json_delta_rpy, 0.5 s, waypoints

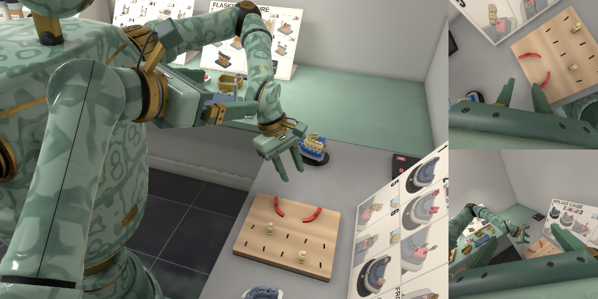R 370 -2 1286, 43 85 -29, 88 -47 -7, 110. L 458 248 970, 41 0 -91, -63 -72 -29, 36. Base. Camera 548 -469 1533, -29 76 -58, 94 35 0

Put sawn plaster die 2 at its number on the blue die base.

{"right": {"position": {"x": 0.0, "y": 0.1, "z": 0.5}, "rotation": {"roll": 0.0, "pitch": -0.1, "yaw": 0.0}}, "left": {"position": {"x": -14.7, "y": -78.0, "z": -12.8}, "rotation": {"roll": -5.6, "pitch": 20.0, "yaw": 31.6}}}
